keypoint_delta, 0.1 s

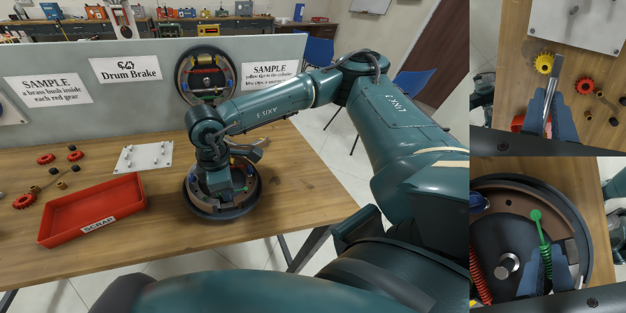R -22 378 271, 15 99 3, 17 1 -99, 11. L -590 282 182, 0 100 0, -20 0 98, 10. Base. Head -29 43. Camera 436, 0 68 73, 100 0 0

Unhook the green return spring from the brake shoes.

R485497499528494495523495516 L500500500501500490497501510 E501500
